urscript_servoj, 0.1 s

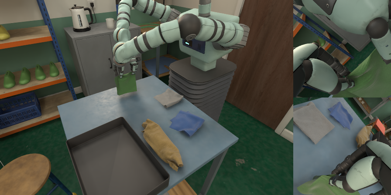R joints 122 51 -119 99 -39 38 111, 491 -54 133, 1 -5 -100, -1 100 -5, 0, tips 13 27 105, 17 40 105, 2 41 105. L joints 118 26 -121 63 -16 49 93, 571 -65 132, -1 -6 -100, 0 100 -6, 0, tips 13 -29 105, 18 -40 105, 2 -40 105. Torso joints 202. Base. Camera 854 686 576, -41 -68 -60, -85 52 -1
servoj([2.1312, 0.8879, -2.0800, 1.7317, -0.6856, 0.6556, 1.9451]) # right
rq_move(254) # right
set_thumb([0.013, 0.027, 0.105]) # right
set_index([0.017, 0.040, 0.105]) # right
set_middle([0.002, 0.041, 0.105]) # right
servoj([2.0642, 0.4468, -2.1046, 1.0999, -0.2783, 0.8468, 1.6249]) # left
rq_move(255) # left
set_thumb([0.013, -0.029, 0.105]) # left
set_index([0.018, -0.040, 0.105]) # left
set_middle([0.002, -0.040, 0.105]) # left
set_torso([0.202])
set_base([0.000, 0.000, 0.0000])

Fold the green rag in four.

servoj([2.1654, 0.8583, -2.1145, 1.7298, -0.6997, 0.6596, 1.9826]) # right
rq_move(255) # right
set_thumb([0.016, 0.057, 0.092]) # right
set_index([0.015, 0.022, 0.095]) # right
set_middle([0.005, 0.032, 0.100]) # right
servoj([2.0378, 0.4734, -2.0720, 1.1192, -0.2616, 0.8244, 1.5973]) # left
set_thumb([0.016, -0.059, 0.091]) # left
set_index([0.015, -0.021, 0.095]) # left
set_middle([0.004, -0.032, 0.101]) # left
